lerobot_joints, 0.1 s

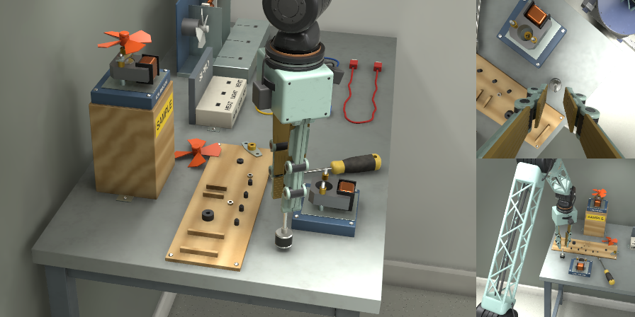R joints 12 33 109 0 39 139, 732 -146 119, 0 0 -100, -49 87 0, 32. Torso joints 145. Camera 622 938 841, 15 -84 -52, -98 -19 2
{"j1.pos": 11.7, "j2.pos": 32.7, "j3.pos": 108.5, "j4.pos": -0.1, "j5.pos": 39.0, "j6.pos": 138.9, "grip.pos": 18, "t1.pos": 145.2}

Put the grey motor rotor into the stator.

{"j1.pos": 11.9, "j2.pos": 32.6, "j3.pos": 108.7, "j4.pos": 0.4, "j5.pos": 38.7, "j6.pos": 138.4, "grip.pos": 18, "t1.pos": 145.3}
